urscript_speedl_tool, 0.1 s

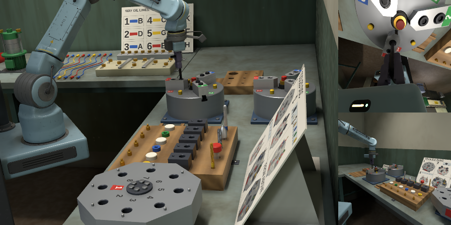R -5 439 1677, 0 100 -1, 34 0 -94, 7. Base. Camera 622, -3 35 94, 100 9 0

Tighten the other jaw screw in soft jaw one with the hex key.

speedl(in_tool([-0.002, -0.011, -0.004, 0.00, 0.00, 2.08]), a=5)
rq_move(255)
set_base([0.000, 0.000, 0.00])
